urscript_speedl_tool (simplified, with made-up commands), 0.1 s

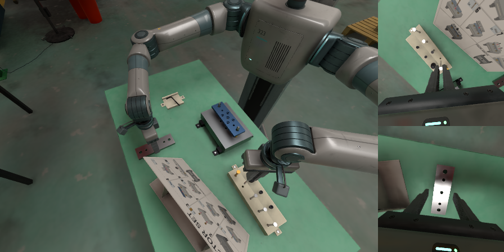R -171 692 347, 0 100 0, -46 0 89, 78. L 208 573 161, 0 100 0, -100 0 4, 10. Base. Camera 741, -1 84 54, 100 1 0

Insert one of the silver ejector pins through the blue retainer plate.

right: speedl(in_tool([0.000, 0.000, 0.000, 0.00, 0.00, 0.00]), a=5)
right: rq_move(100)
left: speedl(in_tool([-0.193, 0.049, -0.102, -0.02, -0.01, -0.32]), a=5)
left: rq_move(255)
set_base([0.000, 0.000, 0.00])
